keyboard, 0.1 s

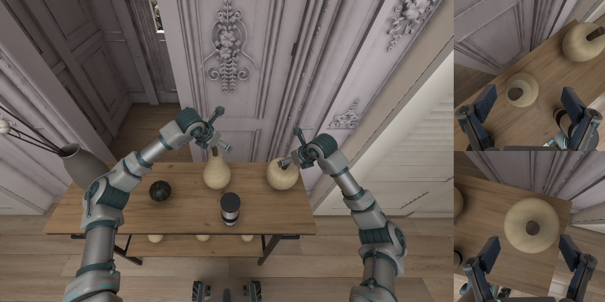R 264 637 482, -13 90 42, 96 1 28, 89. L -28 548 504, 36 84 40, 76 -1 -64, 96. Base. Head 0 49. Camera 1306, 0 76 65, 100 0 0

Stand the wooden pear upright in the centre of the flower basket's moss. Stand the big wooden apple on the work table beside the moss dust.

R> f11 w4 x27 L> a11 f9 k1 l1 x18
